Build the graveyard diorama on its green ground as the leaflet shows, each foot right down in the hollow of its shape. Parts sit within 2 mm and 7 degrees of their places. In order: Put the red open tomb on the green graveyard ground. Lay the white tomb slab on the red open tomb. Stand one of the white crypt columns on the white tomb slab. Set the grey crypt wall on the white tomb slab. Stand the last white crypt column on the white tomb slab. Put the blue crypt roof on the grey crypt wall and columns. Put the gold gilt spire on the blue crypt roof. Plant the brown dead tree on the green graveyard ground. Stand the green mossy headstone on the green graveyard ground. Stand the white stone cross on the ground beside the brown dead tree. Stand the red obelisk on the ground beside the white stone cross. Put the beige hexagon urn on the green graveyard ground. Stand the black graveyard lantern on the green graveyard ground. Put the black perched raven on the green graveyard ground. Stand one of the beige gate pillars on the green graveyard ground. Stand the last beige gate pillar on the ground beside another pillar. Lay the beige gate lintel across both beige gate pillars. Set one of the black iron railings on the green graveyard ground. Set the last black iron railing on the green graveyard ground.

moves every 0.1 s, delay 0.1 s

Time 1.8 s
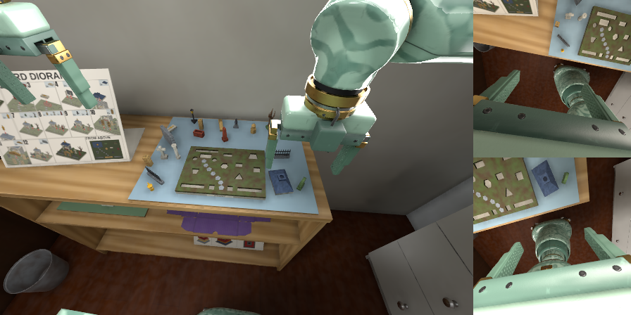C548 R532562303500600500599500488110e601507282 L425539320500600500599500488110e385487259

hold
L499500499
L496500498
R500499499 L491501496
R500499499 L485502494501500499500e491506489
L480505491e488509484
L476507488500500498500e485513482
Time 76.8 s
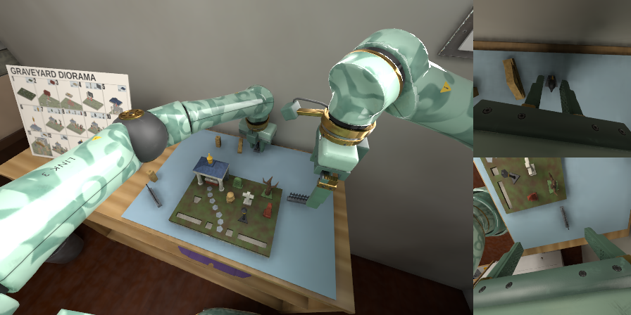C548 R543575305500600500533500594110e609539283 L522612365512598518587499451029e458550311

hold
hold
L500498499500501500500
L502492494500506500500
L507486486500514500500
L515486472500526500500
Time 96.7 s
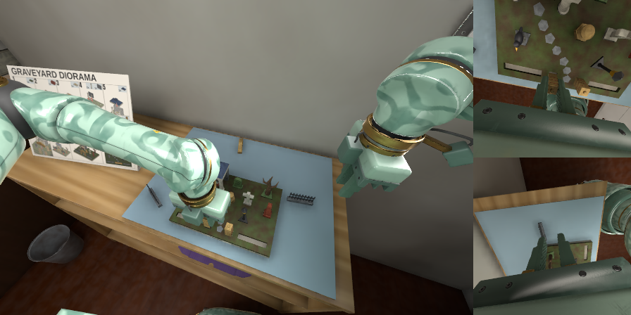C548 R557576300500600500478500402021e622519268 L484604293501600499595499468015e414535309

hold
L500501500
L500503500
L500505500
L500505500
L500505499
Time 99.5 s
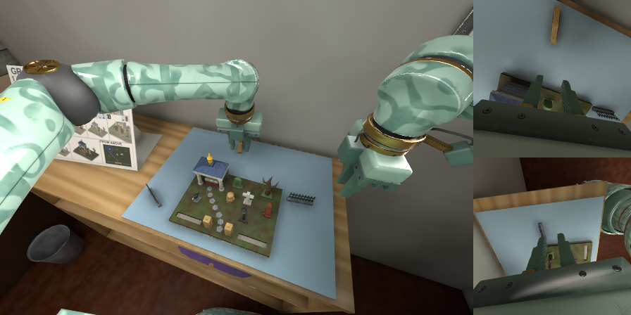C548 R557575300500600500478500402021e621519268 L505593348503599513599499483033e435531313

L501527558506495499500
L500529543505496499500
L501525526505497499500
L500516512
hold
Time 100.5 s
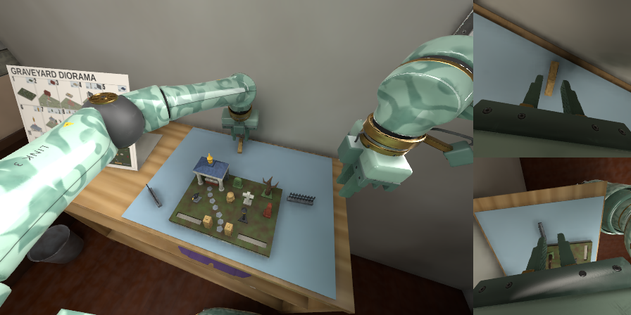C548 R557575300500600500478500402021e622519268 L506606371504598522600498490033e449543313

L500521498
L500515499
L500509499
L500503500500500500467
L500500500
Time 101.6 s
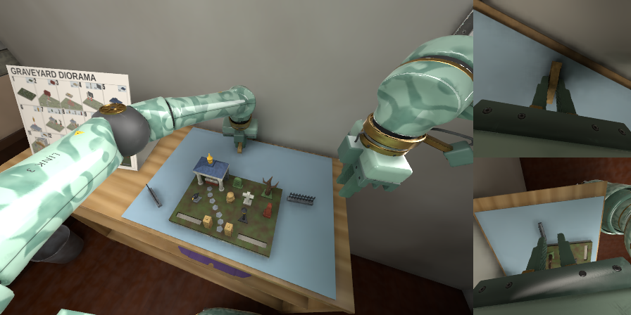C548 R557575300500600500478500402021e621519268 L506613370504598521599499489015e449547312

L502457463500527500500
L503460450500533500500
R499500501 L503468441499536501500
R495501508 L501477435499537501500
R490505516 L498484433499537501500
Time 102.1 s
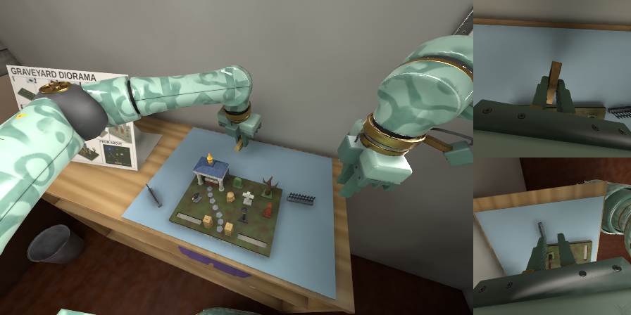C548 R557575300500600500478500402021e621519269 L507592347515597518579499439015e429538313

R485520523 L492490433499538500500
R483536527 L487494434498538500500
R485547523 L481499435498538501500
R489550516 L476503435499539501500
R494543508 L473510437499540501500
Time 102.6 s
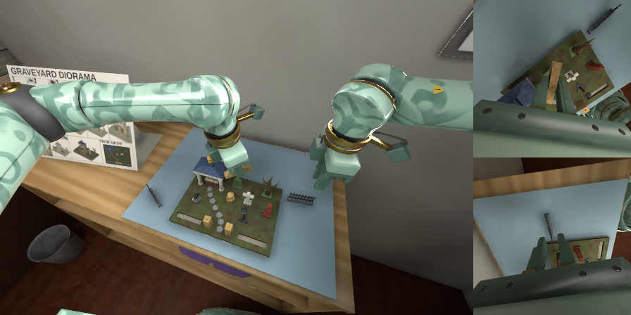C548 R550589311500600500478500402021e613526278 L502588317522597507531500405015e418538310

R497530503 L473515441499539501500
R499515501 L480520456499533500500
R500505500 L489520473499524500500
L496513488499513500500
L499505496
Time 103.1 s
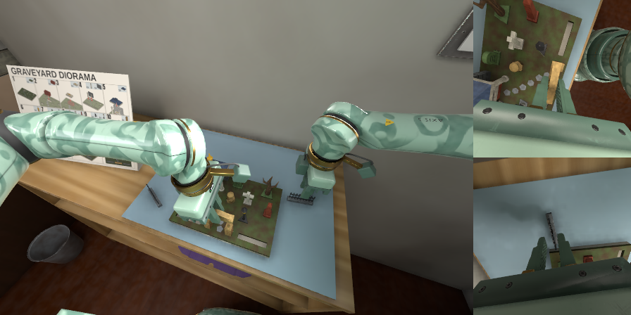C548 R548602314500600500478500402021e611533281 L491596292522597494471500404015e407547305

hold
hold
hold
hold
R500511499 L500501499
R500522499 L500503499500500501500
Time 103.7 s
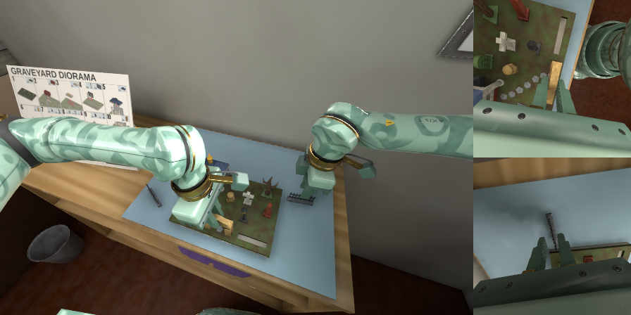C548 R548603314500600500478500402021e611533281 L491597291522597492468500405015e407548305

R500524499 L501504500
R500517500 L501504500
R500509500 L500503499
R500504499 L499503499
hold
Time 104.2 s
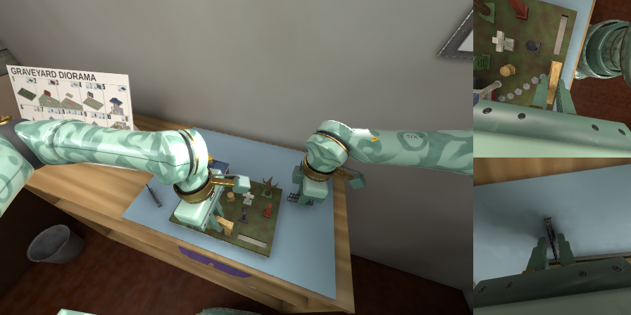C548 R548612314500600500478500402021e610539282 L491599291521597492468500405015e408549305

hold
hold
R500499500500500500479 L500501500501500500510
hold
hold
hold
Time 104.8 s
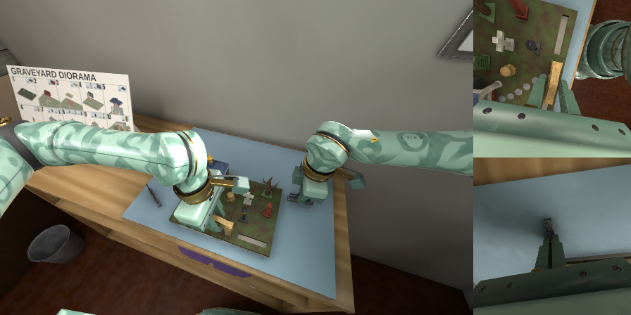C548 R549612313500600500478500402002e611539282 L491600292522597493468501405025e407550305

R499494498 L499494499
R497485496500501500500 L497484500500501501500
R492476487500502500500 L485480506501506503500
R484471472500502500500 L466484515502512505500
R476473461500503500500 L451491523502515505500
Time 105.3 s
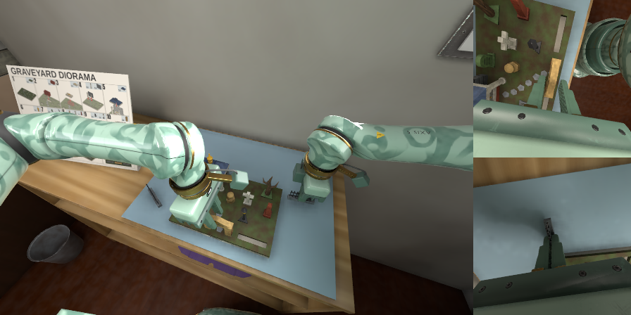C548 R547607311500600500477500403002e611536281 L489595292520598493464500407025e406545305

R469479455499503500500 L445498526503515505500
R462488458499503500500 L444504527503515506494
R454495465499503500500 L444508527503515506500
R448504474499504500500 L445511527504515506500
R447511481500504500500 L446514526505515506500
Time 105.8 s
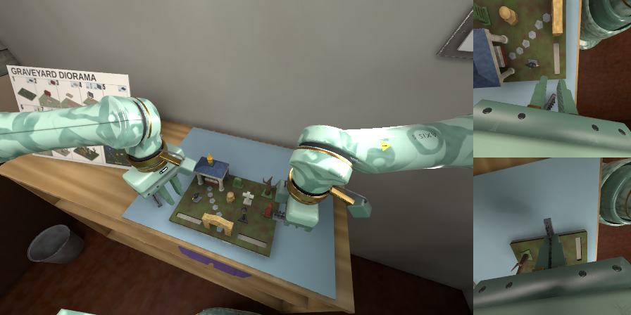C548 R530598292500600500471500404002e601534288 L462594306509599494441501419019e387543291

R457517487 L455515522504514505500
R473520491500501501500 L467515516504512504500
R488516496500501501500 L482511508503507503500
L493505503
R500501499
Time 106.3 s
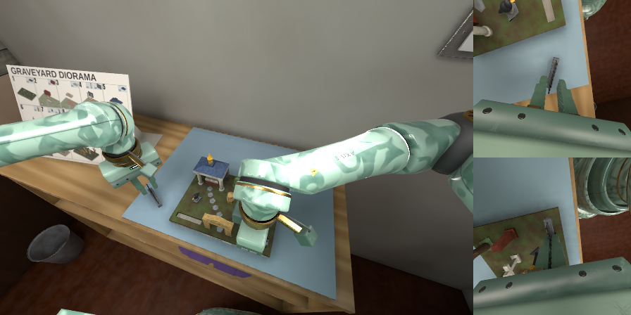C548 R511605285500600500467500405002e582541296 L442602316501600500425501434019e378545281

L500500500500500500500
hold
R500500500
R500501500500500499500 L500506499
R500501500499500496500 L500517499
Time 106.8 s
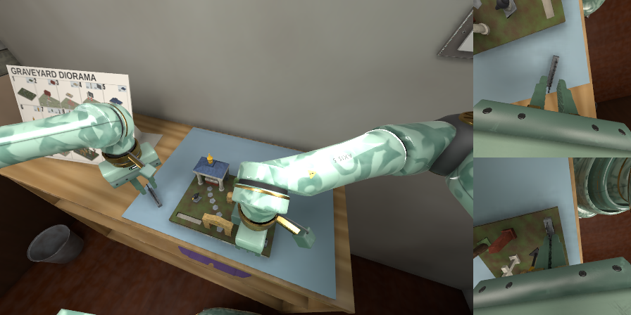C548 R511606285500600500467500406002e582541296 L442602316501600500424501435019e378545281

R501502500499500495500 L500523499500501500500
R500503500499500497500 L500520500
R500503499 L501513499
R499502500 L501506499
R499502500500500501500 L500503500
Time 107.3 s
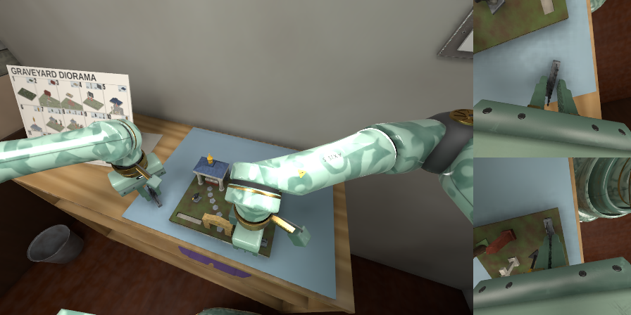C548 R511607285505600499467500406002e579541297 L442611316501600500424501435019e378549280

R499502500501500503500
R500503500502500504500
R500504500502500504500
R500503500
hold
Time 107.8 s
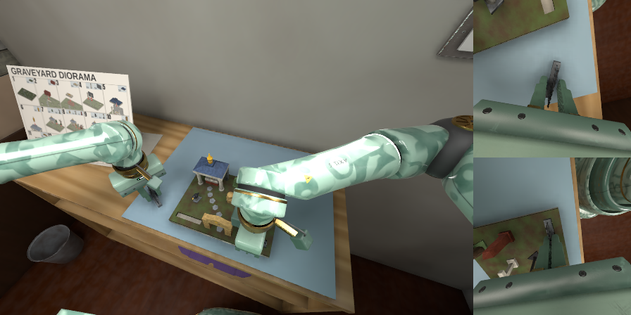C548 R511609285500600500467500406002e581543296 L442612316501600500424501435019e378550280

hold
R500500500500500500511 L500499499500500500481
hold
hold
R500500499
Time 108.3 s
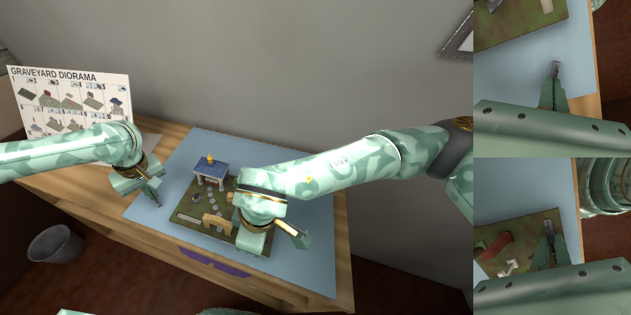C548 R511609286500600500467500406013e582543296 L442612316501600500424501435002e379549280

R501492499 L502494498500498500500
R502479500500499500500 L506484496500495500500
R507463504500498500500 L519478489500488500500
R515448509500496500500e518468495 L537478479500481500500
R525443515500493500500 L549486471500476500500
R536447521500491500500 L554495468500474500500
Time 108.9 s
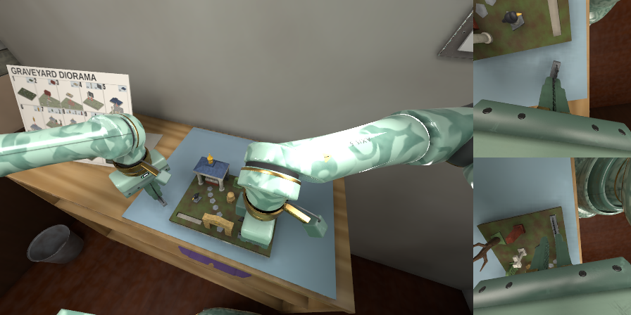C548 R516592288499600501471500404013e589530294 L452603309501600500439501421002e385547289

R544458527500490500540 L547502471500477500500
R551468531500489500540 L534507479499481500500
R548481529499489499540 L520508488499487499500
R538493523500490499540
R523500515500493499540 L501501498
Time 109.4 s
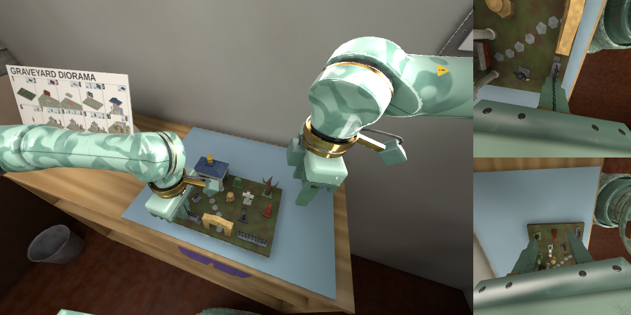C548 R536575301499600500488500401063e606520283 L470605299500600500467500406002e397548299

R511501507500497499518
hold
L500499500
hold
hold
hold
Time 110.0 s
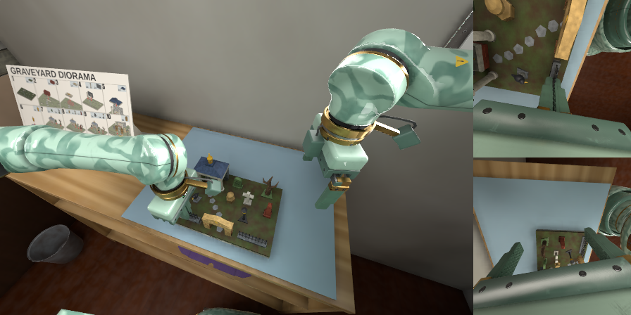C548 R543575305500600500494500400110e610519280 L470605298501600500468500405002e397548299

hold
hold
R499499499
hold
R500499499
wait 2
L500501499499500497500
L500502499498499495500
L500503499499499496500
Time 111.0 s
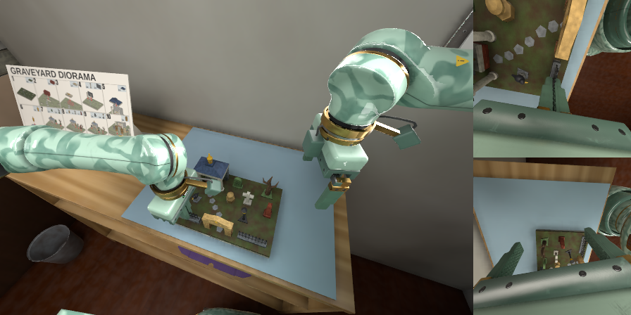C548 R543575305500600500494500400110e610519280 L470605298502600499468500405002e397548299

L500503500500500498500
L500502500
L499501500
L499502500501500502500
L499503499502500504500
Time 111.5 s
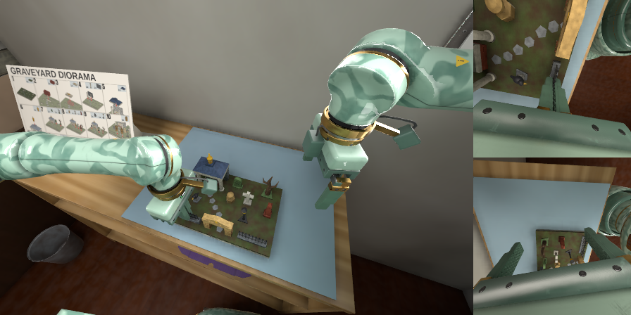C548 R543575305500600500494500400110e610519280 L470607298506600498468500405002e394550297

L500503499502500504500
L500503499501500503500
L501502500
hold
L500500500
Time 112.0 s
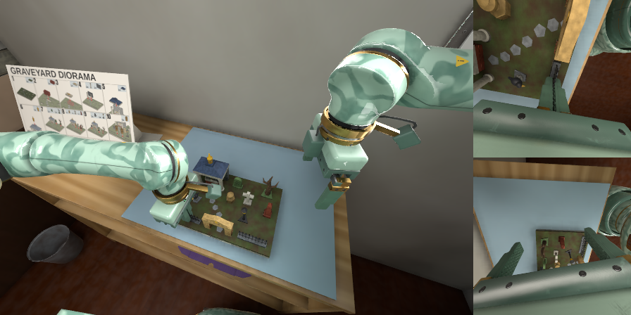C548 R543575305500600500494500400110e610519280 L470608298501600500468500405002e398550299

hold
L500500500500500500511
hold
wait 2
L500498499
L500488499
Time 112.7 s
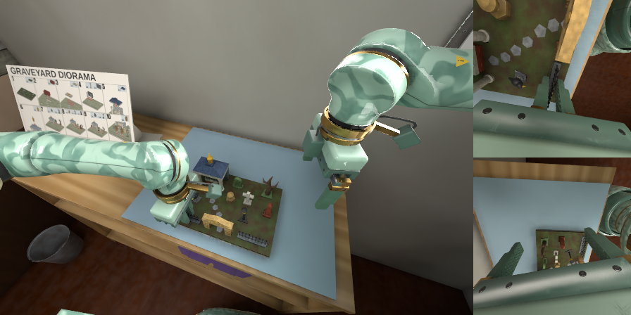C548 R543575305500600500494500400110e610519280 L470608298501600500468500405013e397550299

L499474501
L498457504
L496444508
L493440514
L491444518499500500540
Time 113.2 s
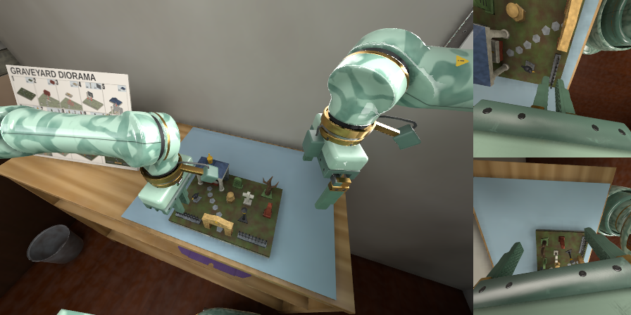C548 R543575305500600500494500400110e610519280 L469592300501600500468501405013e396538300

L490460520499499500540
L491477518500500500540
L495492511500500501540
L498497504500500501540
hold
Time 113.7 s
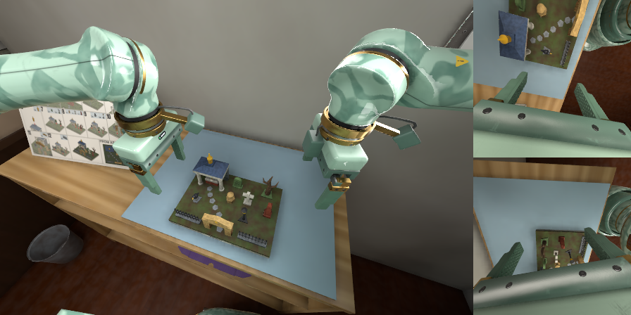C548 R543575305500600500494500400110e610519280 L465575309501600500468500405107e394527297

hold
hold
L500500500
hold
hold
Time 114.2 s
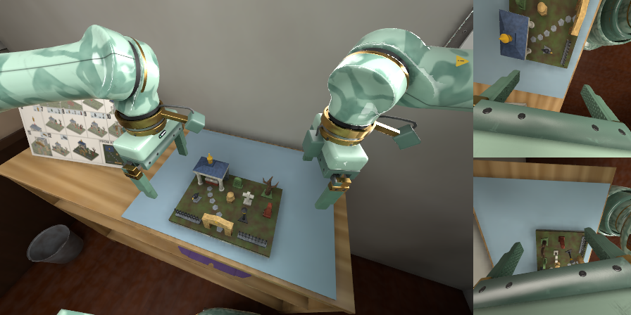C548 R543575305500600500494500400110e610519280 L465575309501600500468500405110e394527297

hold
hold
hold
hold
hold
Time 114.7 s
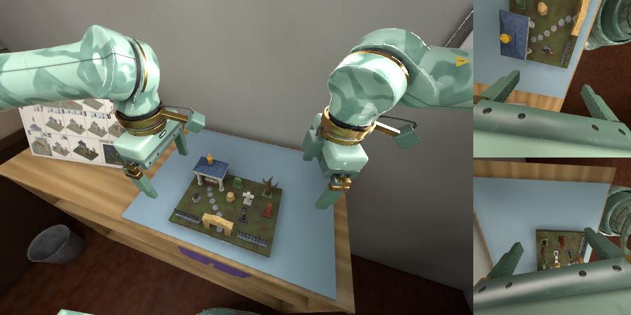C548 R543575305500600500494500400110e610519280 L465575309500600500468500405110e394527297

done
